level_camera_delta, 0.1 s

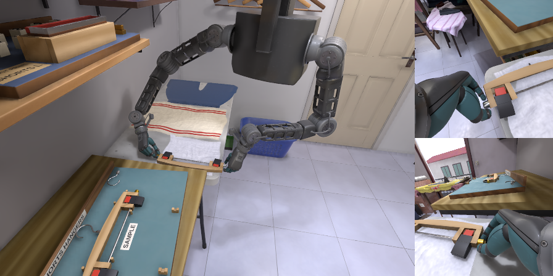R -228 744 930, 66 74 -12, -19 1 -98, 3, tips 16 34 124, 16 60 126, 7 45 63, -10 43 56. L 119 746 864, -33 79 52, 16 -50 85, 12, tips 15 -28 124, 15 -66 125, 6 -44 74, -10 -40 66. Base. Camera 1500, 2 56 83, 100 -4 0

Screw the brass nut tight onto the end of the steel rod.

R500500501500500500497t501511497i501489497m500500500r500500500 L501501501500500500499t500500500i499500500m500500500r500500500 B500500500
